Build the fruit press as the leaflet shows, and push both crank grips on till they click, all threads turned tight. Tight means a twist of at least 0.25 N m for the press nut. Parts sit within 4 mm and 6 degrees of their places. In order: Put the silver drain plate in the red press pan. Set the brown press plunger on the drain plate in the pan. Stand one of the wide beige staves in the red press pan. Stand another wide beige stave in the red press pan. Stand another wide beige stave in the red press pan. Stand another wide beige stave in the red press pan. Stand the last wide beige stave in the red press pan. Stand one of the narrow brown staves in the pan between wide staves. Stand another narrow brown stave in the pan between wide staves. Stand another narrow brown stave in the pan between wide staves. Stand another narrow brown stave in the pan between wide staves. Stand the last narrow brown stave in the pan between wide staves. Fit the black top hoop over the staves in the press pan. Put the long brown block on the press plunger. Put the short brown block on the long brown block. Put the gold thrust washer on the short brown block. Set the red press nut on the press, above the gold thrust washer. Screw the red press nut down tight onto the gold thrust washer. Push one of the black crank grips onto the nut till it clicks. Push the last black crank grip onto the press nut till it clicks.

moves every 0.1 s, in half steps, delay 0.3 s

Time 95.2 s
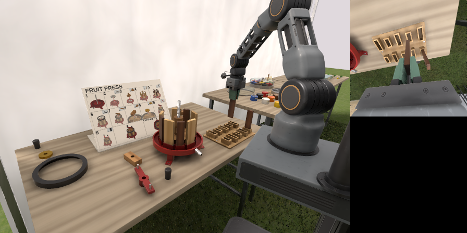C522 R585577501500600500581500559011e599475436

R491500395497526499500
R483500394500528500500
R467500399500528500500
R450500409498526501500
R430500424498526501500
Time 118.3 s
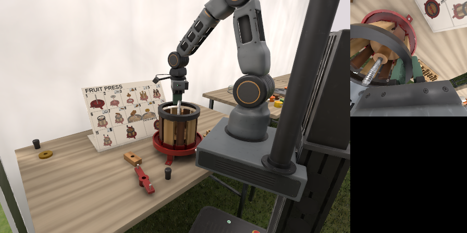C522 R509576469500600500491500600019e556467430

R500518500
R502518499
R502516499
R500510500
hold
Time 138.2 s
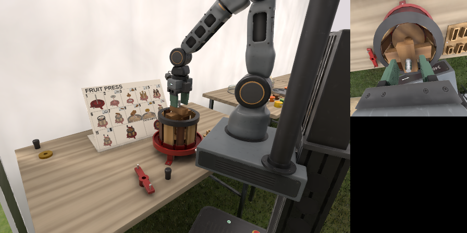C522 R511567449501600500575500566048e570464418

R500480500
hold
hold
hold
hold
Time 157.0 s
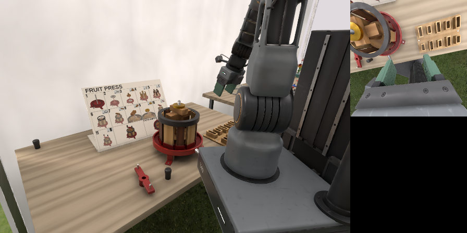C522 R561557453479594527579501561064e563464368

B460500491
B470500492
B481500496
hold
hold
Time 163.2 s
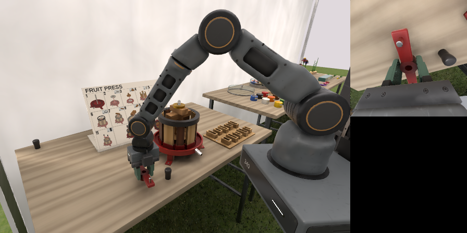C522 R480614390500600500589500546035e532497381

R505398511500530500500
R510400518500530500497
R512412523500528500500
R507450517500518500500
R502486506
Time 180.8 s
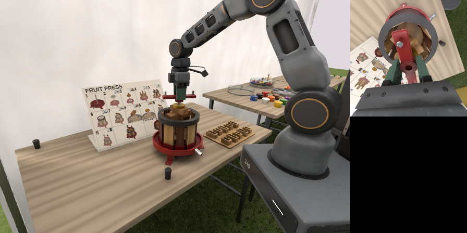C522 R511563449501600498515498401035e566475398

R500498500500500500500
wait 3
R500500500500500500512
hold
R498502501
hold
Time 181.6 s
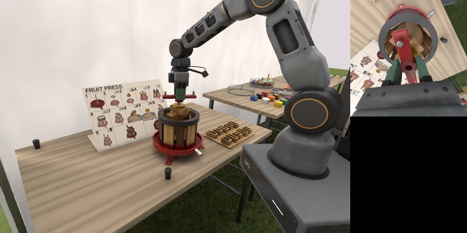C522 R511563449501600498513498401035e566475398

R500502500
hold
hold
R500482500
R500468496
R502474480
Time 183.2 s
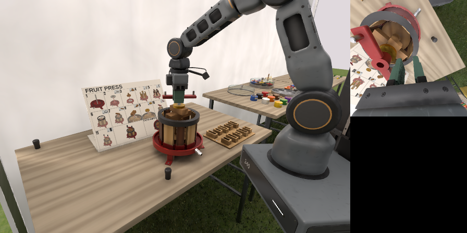C522 R506562435501600499513499401013e565473392

R492502597
R530502594
R563502575
R588500542
R600500509
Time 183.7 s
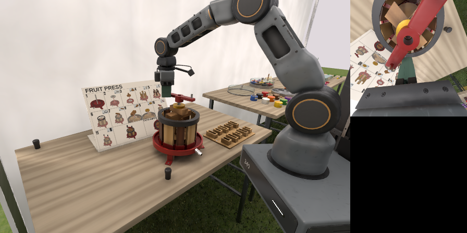C522 R498563455501600499513499401000e558483404

R592498467
R574500433
R540500411
R505500400
R465500408
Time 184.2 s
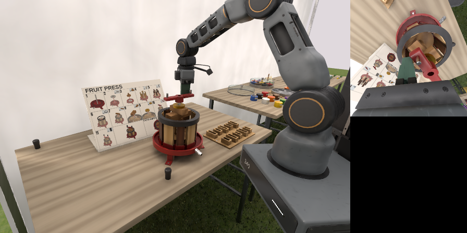C522 R521563458500600499513499401000e571473398

R431502427
R407502462
R399502498
R410502539
R431502571
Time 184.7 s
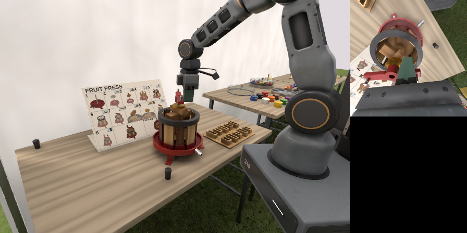C522 R517563436501600500513500401000e572470389

R466502593
R500502600
R542502591
R574500570
R594498531
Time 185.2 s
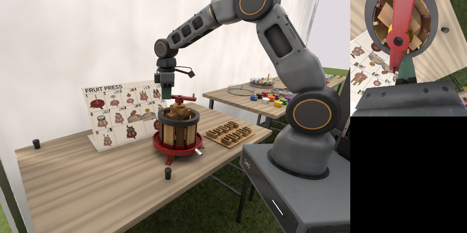C522 R497564448501600499513499401000e558481400

R600500494
R587500454
R565500424
R527500406
R491500399
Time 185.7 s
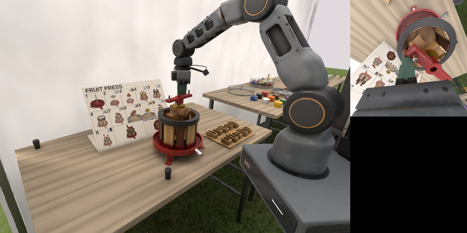C522 R519564460500600499513499401000e569475401

R452502414
R423502438
R405502476
R398502511
R416502552
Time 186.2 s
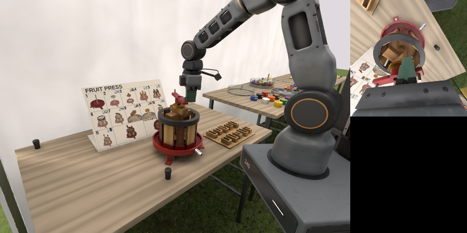C522 R518564437501600500513500401000e571470390

R441502580
R479500596
R514502598
R554502584
R582500558
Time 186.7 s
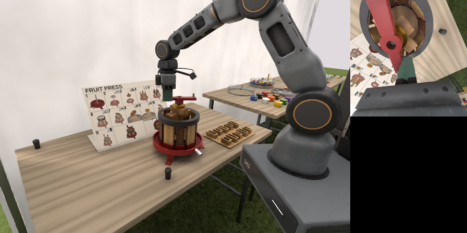C522 R496565448501600499513499401000e557482401

R597498519
R598500479
R581500441
R555500415
R513500405
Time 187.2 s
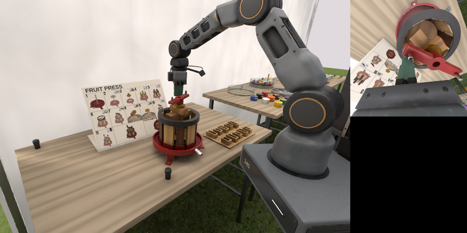C522 R512565463500600499513499401000e564480405

R476500404
R440502421
R414502448
R401502488
R403502527
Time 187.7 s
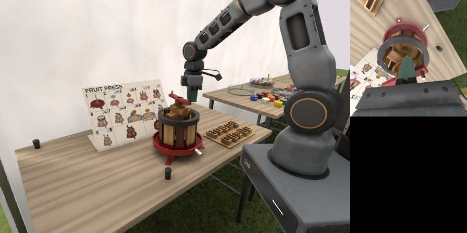C522 R520565439501600500513500401000e572470390

R423502564
R452502586
R492502597
R529502597
R567500575
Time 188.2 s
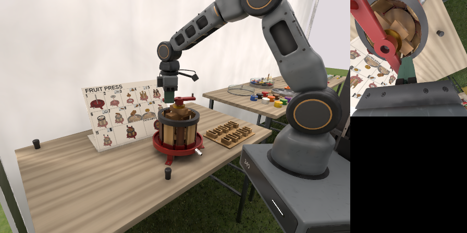C522 R497566444501600499513499401000e557481399

R590500546
R599500503
R593500468
R571500443
R544500431
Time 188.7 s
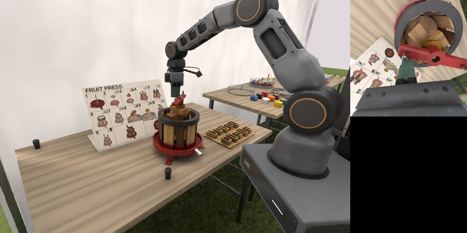C522 R512566463500600499513499401000e565479405

R519500433
R503500442
R493500459
R491500474
R494500487
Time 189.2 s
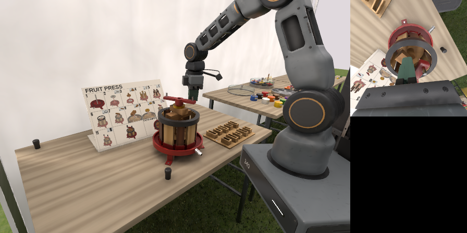C522 R525566449500600500513500401000e573471395

hold
R500500500
hold
R497500497
R482500477
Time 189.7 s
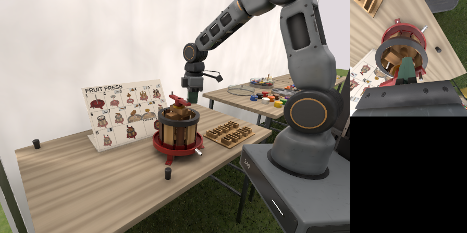C522 R524566442501600500513499401000e574470391

R461500456
R446500456
R439500470
R448502490
R461502501
R475500508
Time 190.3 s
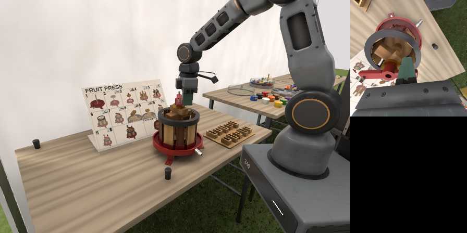C522 R517566435501600500513500401000e571470390

R482500510
R488500507
R490500507
hold
hold
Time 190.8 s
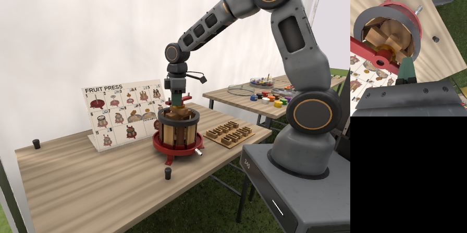C522 R507566435501600499513499401000e566473392

hold
R500496496
R506488489
R506468489
R506450493
R502446490
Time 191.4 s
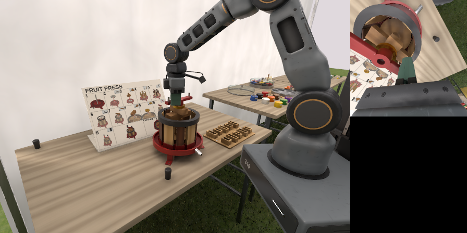C522 R507566435501600499513499401000e566473391

R499456477500498500500
R491470449500488500500
R486486421500478500540
R485508406500472500540
R486530408500470500540
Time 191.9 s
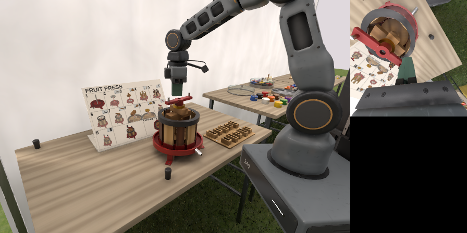C522 R507554430500600500515500401000e572469385

R486558423498470501540
R489580439498468501538
R492594456499468498500
R495598467500468500500
R495602478498468501500
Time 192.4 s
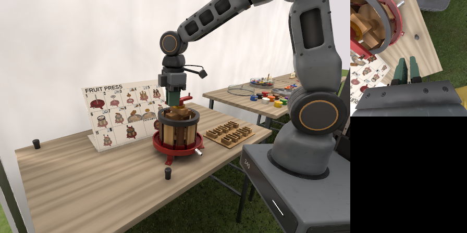C522 R503559409500600500538500408015e572468380

R497602484498470501500
R497602488500470500500
R498600490501470502500
R499596494501470502500
R498586496500474500500
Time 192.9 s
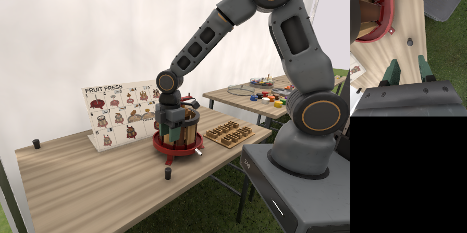C522 R502587400501600499564499423044e557475382

R499564498500480500500
R500544500500486500500
R500522500
hold
hold
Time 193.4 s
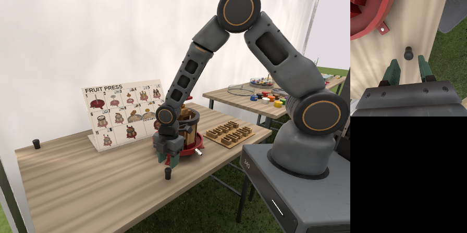C522 R501611398501600500582499442044e542487386

hold
R500514500
R500528500498500501470
R500534500
R500530500
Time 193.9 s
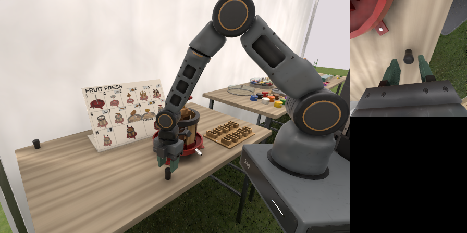C522 R501614398501600500583499444044e540489386

R500516500
R500504500
hold
hold
hold
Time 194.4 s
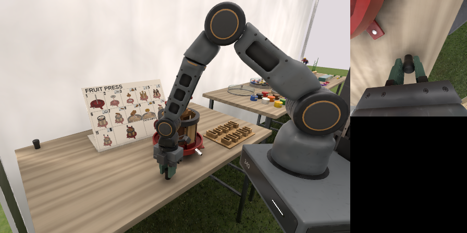C522 R501621398501600499583499444025e536494388

hold
R500476500
R500448500500498500500
R502420499500490500500
R502402499500480500500
R500392500500472500500
R501392502500468500500
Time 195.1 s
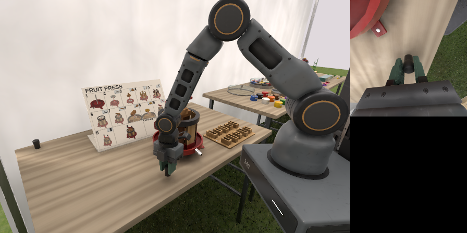C522 R502613398500600499584499446024e542487386

R500392504500466500500
R499392507500464500500
R498392512499466498500
R499394518501466497500
R499396527502466499500
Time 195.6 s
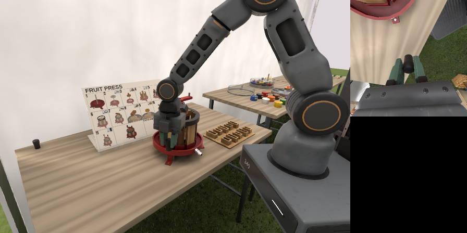C522 R502587399500600499595500468024e557475382

R499400538500466500500
R496412556499466498500
R495430574499466498500
R493460590500466500500
R494486601500466500500
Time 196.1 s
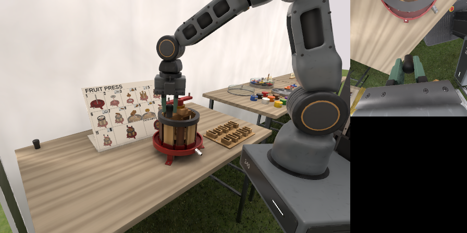C522 R501555406500600500600500504024e573468379

R494504601500468500500
R494514592502470499500
R496522565502478499500
R496526537501486502500
R497518514501492502500
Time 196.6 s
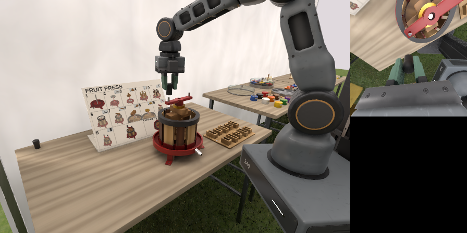C522 R500548432501600499594500535024e567472389

hold
hold
hold
hold
R500510500502500499500
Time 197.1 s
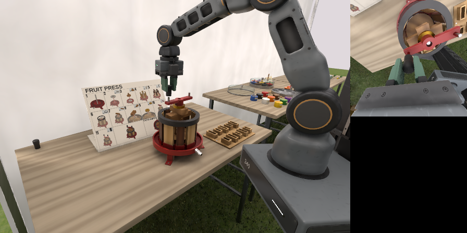C522 R499552439500600499590500545024e564474392

R500520500
R500524500
R500522500
hold
R500504500
hold
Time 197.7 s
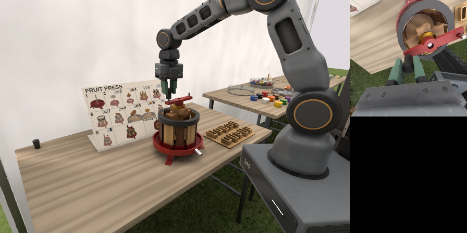C522 R499556439501600500590499545024e563475393

hold
R500508500
R500518500
R500522500
R500530500
R500532500
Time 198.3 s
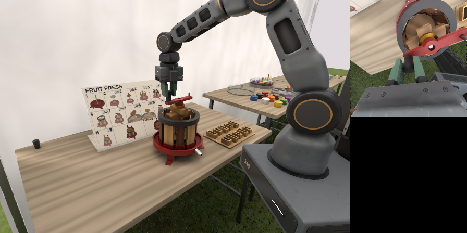C522 R499558439501600500590499544024e563475393

R500530500
R500522500
R500512500
R500504500
R500498500
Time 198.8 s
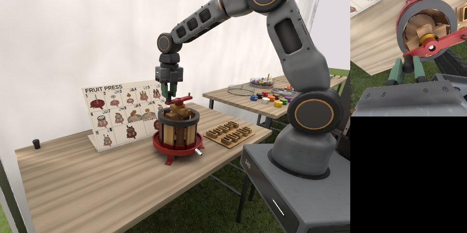C522 R499559439500600501590500544024e563475393

R500496500
hold
hold
R500500500500500500500
hold
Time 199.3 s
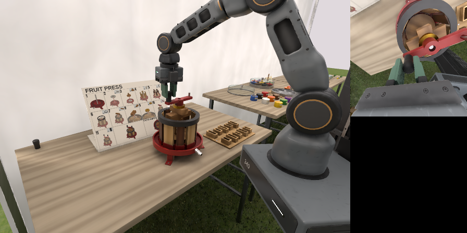C522 R499559439500600500590500544024e563475393

hold
hold
R500498500500500500514
hold
R500496500
R500496500499500498500
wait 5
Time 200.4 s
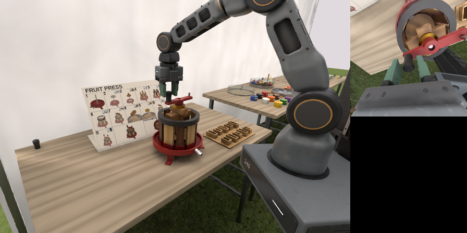C522 R499558439501600500590499544038e563475393

R500484500
R500466500
R502454499
R502448499
R500456500
R500470500
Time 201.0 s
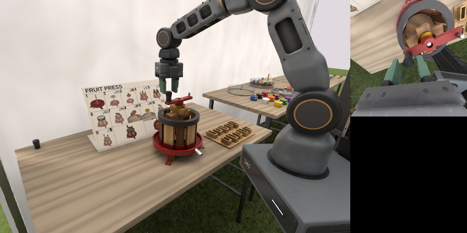C522 R499553439501600500590499544038e564474393

R500484500
hold
hold
hold
hold
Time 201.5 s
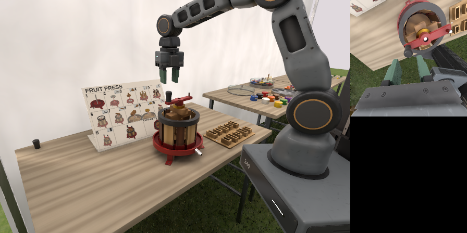C522 R500544439501600500590499544038e566473391

hold
B506500500
B515500500
B526500500
B536500501
B545500501
B553500501
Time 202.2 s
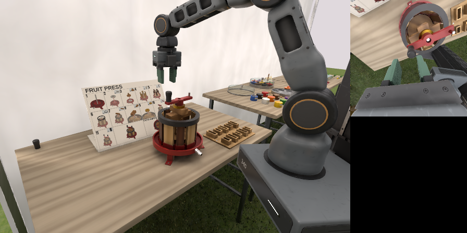C522 R496544439501600500590499544038e563473391

B558500500
B562500500
B565500500
B566500500
B564500499
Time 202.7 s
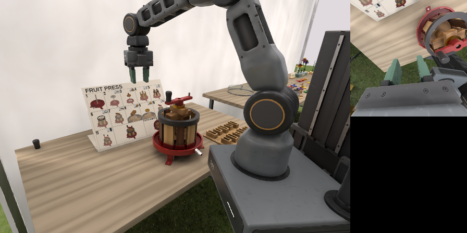C522 R468545436501600500590499544038e538473389

B561500499
B557500499
B550500499
B542500500
B533500500
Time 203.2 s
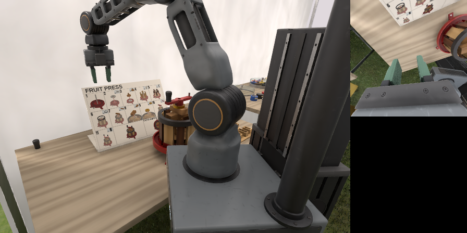C522 R433545434501600500590499544038e502473386

B523500500
B512500500
hold
hold
hold
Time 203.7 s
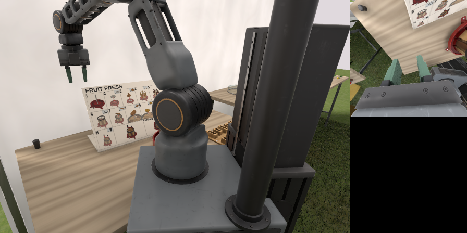C522 R414545432501600500590499544038e481473384

hold
R484518503503494503506 B500500500
R465538509509488505500
R445558513514480507500
R430570515516476511500
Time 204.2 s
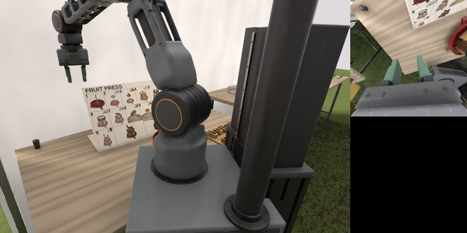C522 R413546432500600501589499546038e479473384

R426576515516474513500
R424578516516472513500
R421578514515472515500
R421580514516474517500
R423580514516474517500
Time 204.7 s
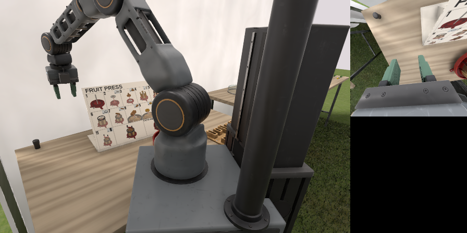C522 R395565436490599514577499564044e467482389

R423578514513472516500
R421576514512472519500
R421576514512474519500
R423576514511474519500
R422576512509474520500
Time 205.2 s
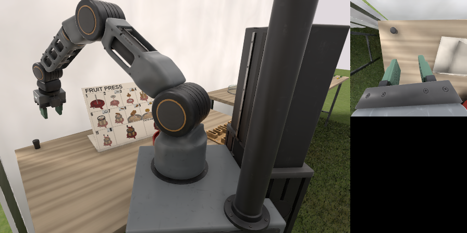C522 R373587440471593521558500581044e453498394

R427572512509474520500
R435566511508476518500
R449550509506482515500
R466532506504488509500
R484514503
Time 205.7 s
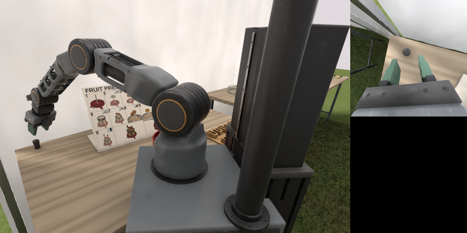C522 R355605443452586520539500592044e444517398

hold
R498500501
hold
R500500500
R500500500
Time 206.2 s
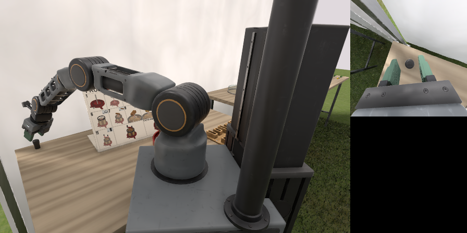C522 R349611444446583518532500595044e441530400

R500512500
R500526500501500502500
R502534499
R502534499500500500470
R500530500
